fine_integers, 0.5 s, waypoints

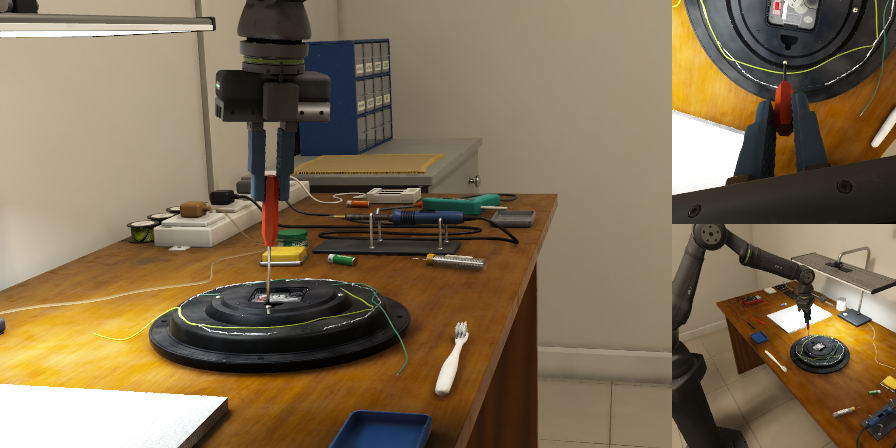R 534 351 178, 9 5 -99, -19 -98 -7, 15. Camera -368 753 326, 87 -46 -19, -48 -88 -5
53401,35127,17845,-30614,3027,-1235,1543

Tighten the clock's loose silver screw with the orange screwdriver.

53399,35072,17616,-30499,3667,-1219,656
